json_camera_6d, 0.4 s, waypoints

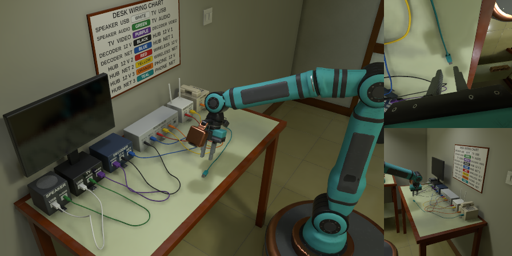R 60 112 1365, -18 95 25, 87 27 -42, 27. Base. Camera 915, 0 -84 -54
{"arm": {"position": [0.060, 0.112, 1.365], "rotation": [0.467, -0.138, 0.873, 0.866, 0.273, -0.420], "gripper": 0.027}, "base": [0.000, 0.000, 0.000]}

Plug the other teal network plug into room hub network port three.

{"arm": {"position": [0.057, 0.177, 1.390], "rotation": [0.383, 0.040, 0.923, 0.893, 0.241, -0.381], "gripper": 0.027}, "base": [0.000, 0.000, 0.000]}
